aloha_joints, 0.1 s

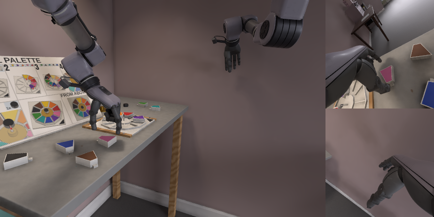R joints 4 -2 105 162 72 -171, 505 -191 241, 0 -17 -99, 98 -22 4, 96, tips 15 -12 123, 26 105 124, 5 106 125, -16 106 122, -40 102 103. L joints -44 27 101 64 -65 -113, 46 311 53, 0 0 -100, 14 99 0, 48, tips 15 -3 124, 24 -89 125, 5 -43 74, -11 -40 66, -27 -38 59. Torso joints 717. Base. Camera -554 112 286, 97 3 -25, 4 -100 5
[-0.759, 0.467, 1.770, 1.125, -1.139, -1.972, 0.50, 0.015, -0.003, 0.124, 0.024, -0.089, 0.125, 0.005, -0.043, 0.074, -0.011, -0.040, 0.066, -0.027, -0.038, 0.059, 0.062, -0.043, 1.836, 2.822, 1.252, -2.986, 1.00, 0.015, -0.012, 0.123, 0.026, 0.105, 0.124, 0.005, 0.106, 0.125, -0.016, 0.106, 0.122, -0.040, 0.102, 0.103, 0.717, 0.000, 0.000, 0.000]

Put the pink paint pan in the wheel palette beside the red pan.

[-0.752, 0.463, 1.760, 1.122, -1.142, -1.977, 0.50, 0.015, -0.004, 0.124, 0.024, -0.089, 0.125, 0.005, -0.043, 0.074, -0.012, -0.041, 0.066, -0.027, -0.038, 0.059, 0.062, -0.043, 1.836, 2.822, 1.252, -2.986, 1.00, 0.015, -0.012, 0.123, 0.026, 0.105, 0.124, 0.005, 0.106, 0.125, -0.016, 0.106, 0.122, -0.040, 0.102, 0.103, 0.717, 0.000, 0.000, 0.000]
